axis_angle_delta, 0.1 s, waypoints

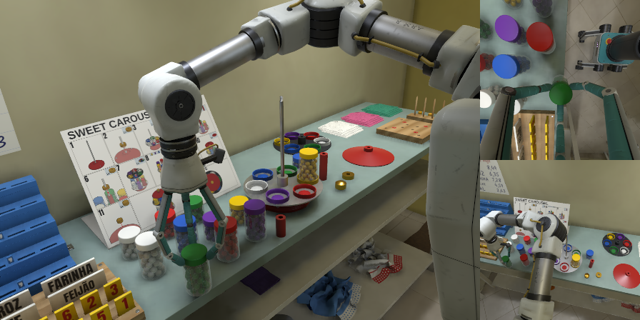R 451 157 97, 0 0 -100, -88 47 0, 43, tips 0 -25 199, 24 15 199, -26 16 199. Base. Camera -36 434 527, 70 -58 -41, -66 -75 -6

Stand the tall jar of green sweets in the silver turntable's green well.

position: 0.4 -0.4 8.3; rotation: 0.38 -0.92 -0.02 0.8; gripper: 2.9; thumb: 0.0 1.6 -0.4; index: -2.1 -1.3 -0.7; middle: 2.1 -1.3 -0.7
base: 0.0 0.0 0.0
